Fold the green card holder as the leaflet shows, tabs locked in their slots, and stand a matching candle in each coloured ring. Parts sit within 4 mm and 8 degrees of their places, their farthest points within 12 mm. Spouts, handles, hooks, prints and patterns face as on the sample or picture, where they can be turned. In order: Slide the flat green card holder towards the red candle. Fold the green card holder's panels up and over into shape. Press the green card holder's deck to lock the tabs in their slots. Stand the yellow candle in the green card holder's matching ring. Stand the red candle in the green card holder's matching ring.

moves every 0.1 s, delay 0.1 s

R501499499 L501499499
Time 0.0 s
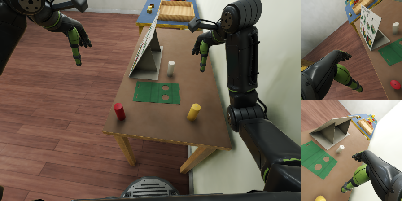C551 R552577366499600500496500600096t515488623i521606624m504606625r487607622l472604602e580589305 L443563355500600500505500400096t515512623i521394624m504394625r487393622l472396602e395557290

B500503497
B499510488
B499521476
B498531465
L494500498 B498540456
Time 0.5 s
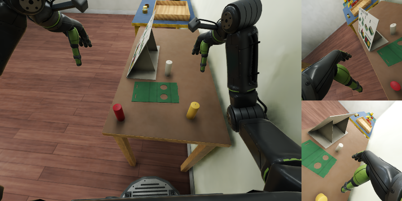C551 R552577366499600500496500600096t515488623i521606624m504606625r487607622l472604602e578589306 L443563355500600500505500400096t515512623i521394624m504394625r487393622l472396602e393557289

B498547448
B499552441
B499556436
R501500500 L501499500 B499558434
B499558434
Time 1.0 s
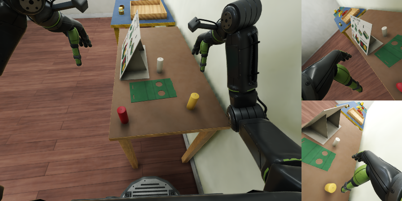C551 R552577367499600500495500600096t515488623i521606624m504606625r487607622l472604602e581589308 L443563356500600500505500400096t515512623i521394624m504394625r487393622l472396602e396557289

B499555437
B499552441
B498547447
B498540455
B499531464
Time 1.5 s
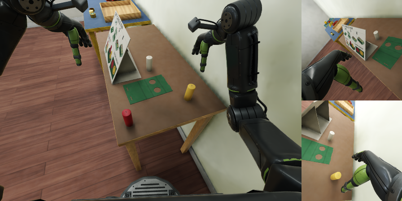C551 R553577367499600500496500600096t515488623i521606624m504606625r487607622l472604602e581589307 L443563356501600500505500400096t515512623i521394624m504394625r487393622l472396602e397557289

B499521475
B499511487
B500503494
B499503490
B498507480
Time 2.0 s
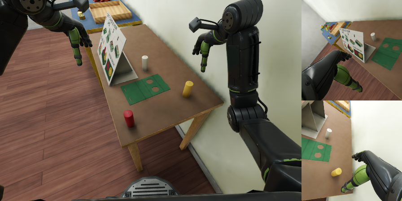C551 R553577367499600500495500600096t515488623i521606624m504606625r487607622l472604602e580589305 L444563356500600500505500400096t515512623i521394624m504394625r487393622l472396602e395557291

B497511468
B497515457
B497519448
B496521440
B496523433
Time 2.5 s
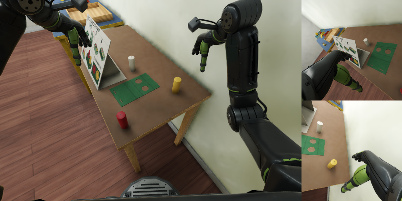C551 R552577366499600500496500600096t515488623i521606624m504606625r487607622l472604602e579589307 L443563355500600500505500400096t515512623i521394624m504394625r487393622l472396602e394557288

B496525428
B496526425
B495526423
B495527423
B495527424
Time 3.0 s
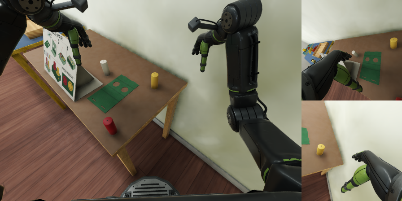C551 R552577366499600500496500600096t515488623i521606624m504606625r487607622l472604602e579589308 L443563355500600500505500400096t515512623i521394624m504394625r487393622l472396602e394557288

B496525427
B496523431
B496522438
B496519445
B497516454
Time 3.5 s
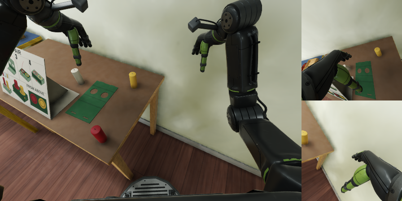C551 R552577367499600500496500600096t515488623i521606624m504606625r487607622l472604602e580589305 L443563356500600500505500400096t515512623i521394624m504394625r487393622l472396602e395557291

B498512464
B498509475
B499505485
hold
hold
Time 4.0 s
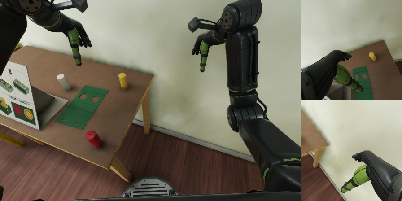C551 R552577367499600500496500600096t515488623i521606624m504606625r487607622l472604602e580589305 L443563356500600500505500400096t515512623i521394624m504394625r487393622l472396602e395557290

hold
hold
hold
hold
Rt502501500i500502499
Rt522510502i503511495m500507499r500502499
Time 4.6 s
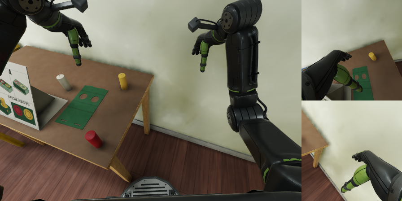C551 R552577366499600500496500600096t515488623i521606624m504606625r487607622l472604602e580589305 L443563355500600500505500400096t515512623i521394624m504394625r487393622l472396602e395557291

Rt548544496i507526485m501524494r498513495l497503498
Rt554576477i511534476m501537485r494524488l490509493
Rt532585463i510530475m502537479r491533479l486515487
Rt508560468m501527478r492527479l483517482
Rt495530481i503510488r495517483l487512485
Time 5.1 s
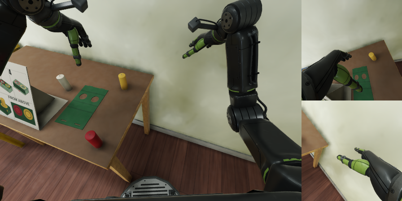C551 R552577366499600500496500600069t575556606i531636605m505643612r482631610l464611598e580589305 L443563355500600500505500400096t515512623i521394624m504394625r487393622l472396602e394557290

Rt495511493m500506493l492506490
Rt496504499
Rt499502499
Li499500500m500513500r500505501
Li496500500m500539491r500528499l501515506
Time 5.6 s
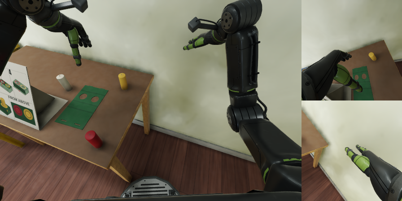C551 R552577366499600500496500600049t569587588i534645595m506657598r477645597l451621585e580589305 L443563355500600500505500400096t515512623i521394624m504394625r487393622l472396602e394557290

Li495500500m501557468r501560478l505546502
Li495500500m502547454r502559452l507563478
Lm502523460r504535447l506548454
Ll503520459
Lm501501492r500500488l501501477
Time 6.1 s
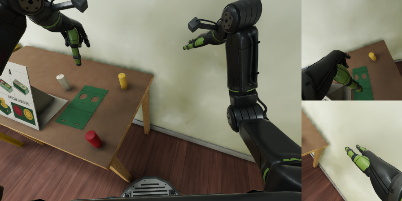C551 R552577366499600500496500600048t569588587i534645595m506657598r477645597l451621585e580589305 L443563355500600500505500400072t515512623i515395624m506456582r490460579l478460584e395557290

Lr500500497l501500495
Lm500500499l501500498
Ll501500498
Ll500500499
Ll500499499
Ll500499499
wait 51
R500513499500496499500 L500504500t500498501i500505502
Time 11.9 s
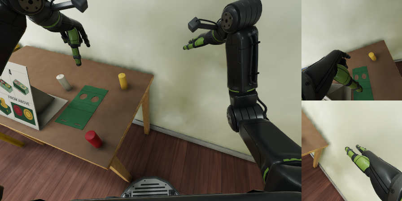C551 R552577366499600500496500600048t569588587i534645595m506657598r477645597l451621585e580589305 L443563355500600500505500400072t515512623i515395624m506456574r490460566l479461560e395557290

R499527498500491499500 L500510501t500495502i500506502
R493539495500487498500 L499516502
R484542492500484498500 L499520504501499500500i500504501
R469534486499484498500 L498525506t500488502i500513502m500500498r500499498l500500498
R457522481499485498500 L497527508500499500500t500496501i500503501m500500499r500499500l500500499
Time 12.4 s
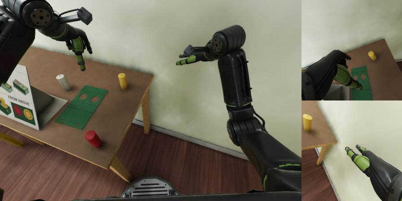C551 R547594364503600500474501597048t569588587i534645595m506657598r477645597l451621585e581598298 L442571357500600500506500400063t515507624i515402626m506456574r490460566l479461560e393561289

R451514479500485498500 L496526510500498500500t500501500i500496499m500500501l501500500
R449511479500486498500 L496525513501498500500m500500501r500500501l500500501
R449509479500487498500e483503502 L496524516t500503499
R450508478500487499500e489498505 L495522517501498500500
R451508478500487499500e494492509 L495519519501497501500
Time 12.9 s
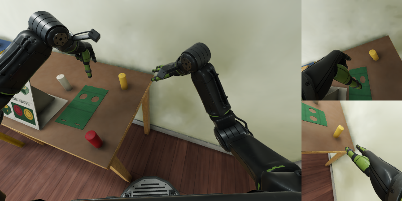C551 R520602353507600501449503586048t569588587i534645595m506657598r477645597l451621585e573604296 L440586365501600501508501400061t515506625i515403626m506456574r490459566l478461560e394568288

R451509478499487499500e496486513 L495518521501498501500
R451509479499487499500e495482516 L494517522502498500500
R451509479500487499500e492479518 L493517522502498500500
R451509478500487498500e486479517 L494517522501498500500
R451508478500487498500e475486512 L494516522501498500500
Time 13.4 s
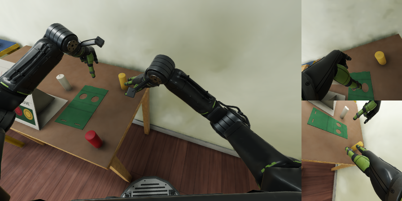C551 R493607341511599503430506571048t569588587i534645595m506657598r477645597l451621585e569596303 L436596377500600502512502401061t515506625i515403626m506456574r490459566l478461560e398571290

R451508479499487499500e467494506 L494516522501498501500
R450509478499487499500 L494517522502497501500
R450508478500487499500 L495516522
R451509479500487499500e467486505 L494516521501498500500
R454515480500486499500e473476510 L494515521501497500500
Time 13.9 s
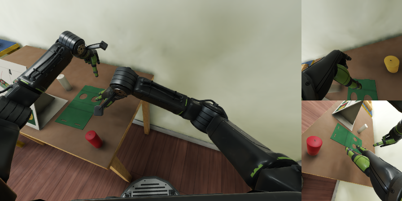C551 R465613329514599504415509551048t569588587i534645595m506657598r477645597l451621585e551592306 L432607390499600503516504401061t515506625i515403626m506456574r490459566l478461560e405574294

R459522482500485499500e476474509 L495515520
R472535487500486499500e484482505 L497512516501498501500
R485543493500489499500e492489503 L497508513
R496539497500492500500e497499500 L498505508
R501527499500495500500 L500502504501500500500
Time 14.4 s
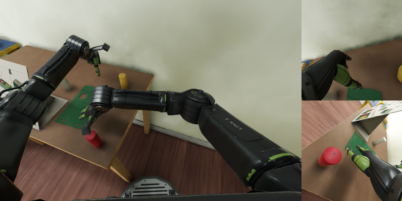C551 R448630322516598508405513529048t569588587i534645595m506657598r477645597l451621585e540581309 L429614400499600504520504402061t515506625i515403626m506456574r490459566l478461560e413574300

R502514499 L500500501
R501504499500499501500
R501500499
hold
hold
hold
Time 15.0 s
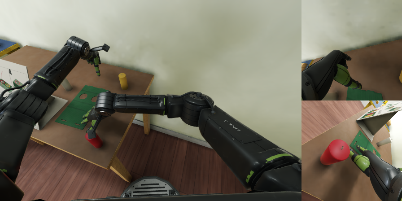C551 R448636322515598508404513525048t569588587i534645595m506657598r477645597l451621585e540583308 L429615401499600505520505402061t515506625i515403626m506456574r490459566l478461560e414574300

hold
R502498499 L502498498
R502498498 L503497497
R502498498 L502497498
hold
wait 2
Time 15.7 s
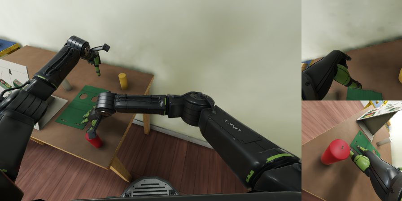C551 R448636322515599508404513525048t569588587i534645595m506657598r477645597l451621585e541583309 L429614401499600505520505402061t515506625i515403626m506456574r490459566l478461560e414574300

R493500503 L501499498
R485502507 L501500498
R486505507 L501501499
R492509504 L501501499
R498511501 L502502499
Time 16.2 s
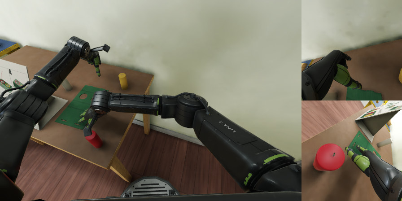C551 R443638325515598508404513525048t569588587i534645595m506657598r477645597l451621585e535583307 L429615401499600505520505402061t515506625i515403626m506456574r490459566l478461560e414574300

R502512499 L502502499
R504512498 L502502499
R505512499500499500500 L502502499
R508510501500498498500 L501503499
R512507503499496497500i501499501m501497504 L500504500
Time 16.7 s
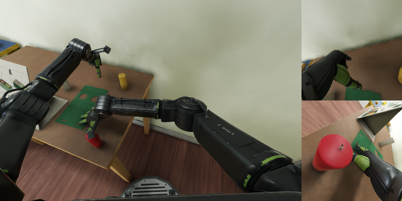C551 R443643326512599509404510524051t569588587i533648591m505660593r477645597l451621585e535586306 L429617401499600505520505402061t515506625i515403626m506456574r490459566l478461560e414575301

R521506507499492496500i502498502m502496506r500503496 L500505500
R530505510499489496500m502494508r500503496 L502505500
R536505512499488496500i501496505m502493510r499503496 L503505499
R539505513499487496500i501496505m501492511r499501498 L502505499
R539505514500486495500i501496505m501492511e523493507 L501505500
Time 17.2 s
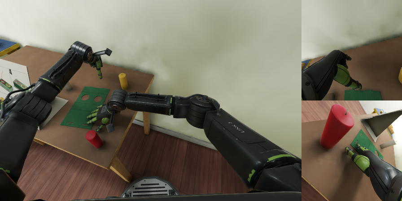C551 R454644331509599511401509507051t569588587i534648590m506660593r477648593l451621585e546586308 L430621401499600505520505402061t515506625i515403626m506456574r490459566l478461560e416576300

R537506514500486495500i501496504m501492511 L501505500
R536506513500487495500i501496504m501492511 L501505500
R534507511499488495500i501497503m501491511l500502497 L501505499
R528507508500490494500i501497502m501491511 L502505499
R519507505500494494500i501498500 L502505500
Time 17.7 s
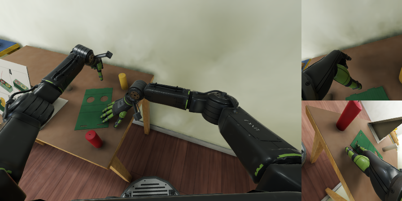C551 R470643338505599514402508483050t569588587i534646593m505659595r477648593l451622585e559585311 L430624402499600505520505402061t515506625i515403626m506456574r490459566l478461560e416577301

R510507501500497494500i501499499m501491511 L502504500
R504505498m502490512 L501504499
R502496498i501498502m502489513 L501503499
R503488498i501497504m503489514 L501503499
R506484496501503496500i500498503m503490512 L501502499
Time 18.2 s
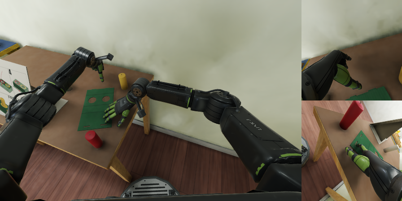C551 R472642338507599514403509479048t569588587i535646592m505656599r477648593l451621585e561584311 L430627402499600505520505402061t515506625i515403626m506456574r490459566l478461560e418578300

R509485493501507497500i499500502 L501502499
R512488489500511498500m500499500 L502501499
R515491486500514499500i499502499m499507492 L502501498
R513494488500512500500m498509490e516496500 L501501498
R509496491500509500500 L501500499
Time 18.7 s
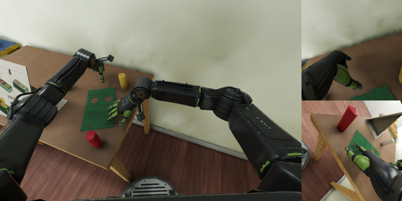C551 R477636334512599513401512495045t569588587i534646594m507650606r477648593l451621585e567581311 L430629402499600505520505402061t515506625i515403626m506456574r490459566l478461560e418579300

R505498496 L501500499
R503499498500502499500m500501499
hold
L501499499
hold
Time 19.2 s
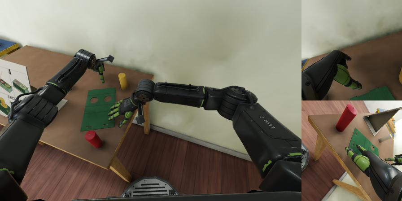C551 R480635332513598512401513504049t569588587i534646593m506657598r477648593l451622585e570580312 L430629402499600505520505402061t515506625i515403626m506456574r490459566l478461560e418579300

hold
hold
R494504498500502501500 L507500500501501500500
R489510497500503501500 L513503501501502500500
R492514497500502500500 L514505501500502500500
R499515499 L511504501500502500500
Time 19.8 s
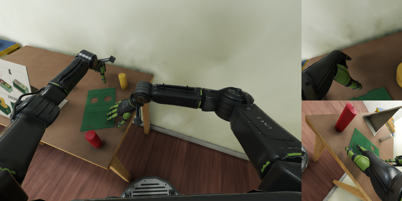C551 R477638332513599511401512506049t569588587i534646593m506657598r477648593l451622585e568581311 L433630403499600505518505402061t515506625i515403626m506456574r490459566l478461560e420579301

R503515499 L507501500
R505514499
R504511499i500499501
Rm500496505
Ri501497504m501495507
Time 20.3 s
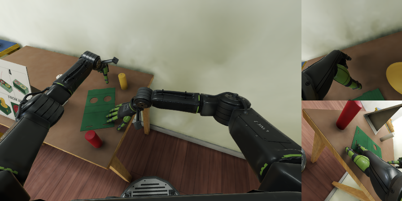C551 R476643332510599512401509507052t569588587i534649590m505660593r477648593l451622585e568585310 L435632404499600505516505402061t515506625i515403626m506456574r490459566l478461560e422580302

Ri501496505
Ri501496505m501494507
Ri500496505m501494507
Ri500496505m501494507
Rm501494506 L499499499
Ri500497505m501494506
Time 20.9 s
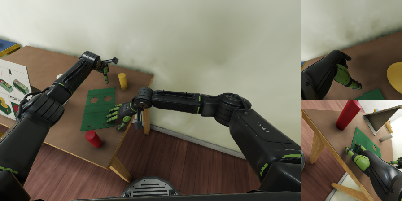C551 R476643332508599512400507507050t569588587i534646592m505658596r477648593l451622585e569586310 L435632404499600505516505402061t515506625i515403626m506456574r490459566l478461560e422580302

Rm501495505
Rm501495504
Rm501496503
Rm501496503 L501504499
Rm501496505 L503512497500501500500
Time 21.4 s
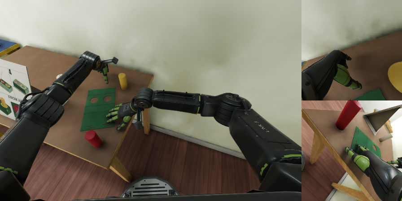C551 R476643332508599512401508507050t569588587i534647592m506659594r477648593l451622585e569586310 L435632404499600505517505402061t515506625i515403626m506456574r490459566l478461560e422580302

Ri500495506m501495507 L504516496
Rm501494508 L503514496
Rm501494509 L502509493
Ri500494507m501493510 L502503489e490503494
Rm501492511 L501500488498500500500
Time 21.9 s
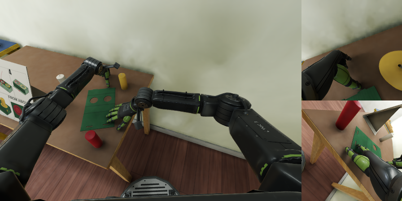C551 R476643332509599511401508507050t569588587i534647592m506659594r477648593l451622584e568586310 L436638402500600506516506401060t515505625i515403626m506456574r490459566l478461560e423583301

L500497493495500500500
Ri501495507m501492510 L501491496493500500500t499506499
Rm501492510 L502484497492500499500t499509498
L502479494491500498500t499511498
Ri499495506m500492511 L502475490491500498500t499512497
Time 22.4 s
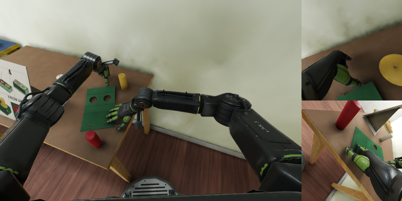C551 R476643332508599512400507506049t569588587i536646593m507658596r477648593l451622584e569586309 L437634399501600495516495401055t515499626i515403626m506456574r490459566l478461560e422580302

L502472485491500499500t500513497
Rm498491511 L503470481491500499500t500514496
Ri497498503m497492510 L504469476490500499500t501516496
Ri497499502 L505469469490501499500t501518495
Ri496499501m496492509 L506472462491501499500t501518495
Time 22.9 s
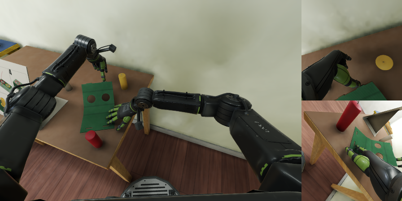C551 R475643332507599512400506505048t569588587i537644595m508657598r477648593l451622584e569586310 L438620392503598481516481403055t514499625i515403626m506456574r490459566l478461560e419573303

Ri496499501 L506476458493500499500t501512497e476498489
Rm495492509 L506481460494500499500
Ri496498501 L505487464495500499500t500502500
Ri496499500 L503488483498500499500t500499500
Ri496500498 L499487512503500500500t500497501
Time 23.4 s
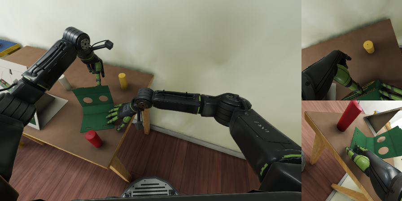C551 R476643332507599512400507505048t569588587i535645595m506657597r477648593l451622584e569586310 L441608370505595469515469406070t516515622i515403626m506456574r490459566l478461560e407573297

Ri497501497 L496491535507500501500t499496501
Ri497501497 L495502546510500502500t499495501
Ri498499500m498491511 L494515547511500502500t500494501
R504506500499502494500i499498502 L494526543512500502500t500496501
Ri500498503m500490513 L494535536511500502500
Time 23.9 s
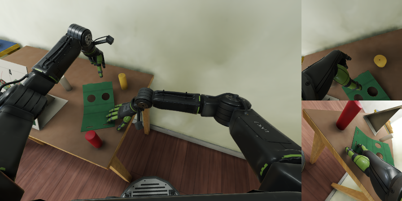C551 R476644332508599512400507506050t569588587i532647591m504659595r477648593l451623584e569586310 L438610390503599483516483403063t515507624i515403626m506456574r490459566l478461560e414570302

Ri501498503m500489514 L495544528510500502500
Ri501498504 L497543518508500501500t500499500
Ri502497505m501489513 L499534509
Rm501489513 L499522503503500501500
Ri502498503m501489513 L500510501
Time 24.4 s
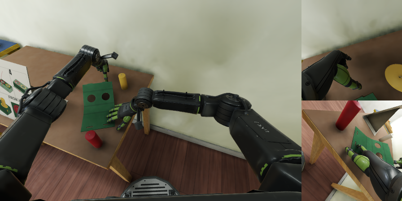C551 R476643332508599512400507506049t569588587i533646593m504658597r477648593l451623584e569586310 L436629402501600495516495401061t515506624i515403626m506456574r490459566l478461560e425576305

Ri502499502m501488513 L500503499
hold
hold
hold
L499505490497499499500
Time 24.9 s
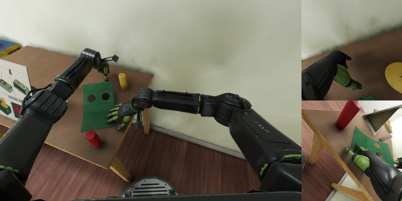C551 R476643332508599512400507507049t569588587i534646593m505658597r477648593l451623583e569586310 L436632402500600497516497401061t515506624i515403626m506456574r490459566l478461560e425578304

Ri502499501 L498509480493497499500
Rm500488514 L498501475490498498500e488499498
L500490474487499498500
Rm500487514 L498485469487500498500
L496485464487500497500
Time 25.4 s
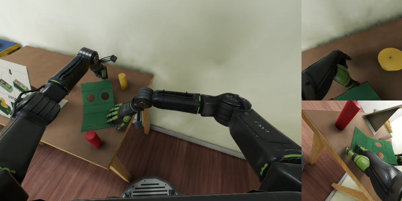C551 R476643332508599511400507507049t569588587i534646593m506658597r477648593l451623583e569586310 L436632392503598483518482403061t515506624i515403626m506456574r490459566l478461560e420578302

Rm500487514 L494484462485500497500
Ri501499500 L496484462482500497500
L498486463481500497500
Rm500487515 L499490464481501497500t500508498i500492497
Ri502501498 L501495465481501496500t499510497
